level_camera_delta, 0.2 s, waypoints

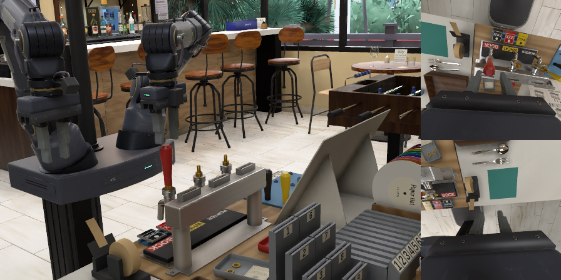R -319 268 965, 0 100 0, -64 0 -77, 30. L -113 285 1139, 0 100 0, 58 0 82, 41. Base. Camera 579, -1 25 97, 100 4 0

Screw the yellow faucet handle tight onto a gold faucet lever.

R500499501500500500500 L523470519500473500500 B501499500
